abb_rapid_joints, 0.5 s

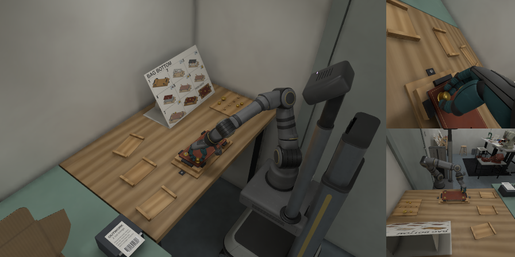R joints 48 33 113 116 -64 60 64, 358 273 57, 0 -1 -100, 92 39 0, 19, tips 13 24 104, 20 55 105, 5 55 105. Torso joints 343. Base. Camera -179 1008 1006, 46 -60 -65, -79 -62 1
MoveAbsJ [48.0,33.2,113.5,116.2,-63.8,60.1,63.7], vmax, fine, tool0;
g_MoveTo 18.8;
Set_thumb [12.9,24.0,103.8];
Set_index [19.6,55.4,104.8];
Set_middle [5.5,55.3,104.9];
Set_torso [342.8];
Set_base [0.0,0.0,0.0];

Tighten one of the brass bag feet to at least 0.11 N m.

MoveAbsJ [36.7,68.2,112.7,105.6,-55.8,67.8,-10.8], vmax, fine, tool0;
g_MoveTo 20.3;
Set_thumb [13.1,22.5,104.6];
Set_index [19.6,56.1,104.8];
Set_middle [5.5,55.6,105.0];
